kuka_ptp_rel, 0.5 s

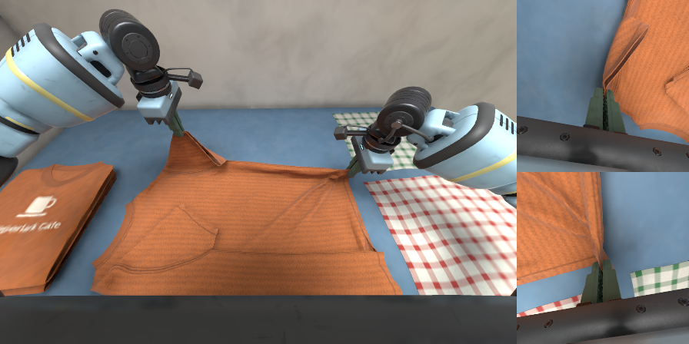R joints 96 51 -62 108 -107 98 -37, 518 -271 864, 11 1 -99, 99 -3 11, 3. L joints 115 37 -70 91 80 -103 -40, 584 215 957, 12 1 -99, -99 2 -12, 3. Torso joints 360. Base. Head 0 52. Camera 206 0 1255, 62 0 -78, 0 -100 0

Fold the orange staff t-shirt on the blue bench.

R: PTP_REL {A1 -0.16, A2 3.33, A3 1.30, A4 7.31, A5 -0.04, A6 -0.02, A7 3.65}
R: GRIP(0.0)
L: PTP_REL {A1 6.59, A2 6.83, A3 -2.92, A4 14.24, A5 6.62, A6 0.59, A7 9.00}
L: GRIP(5.3)
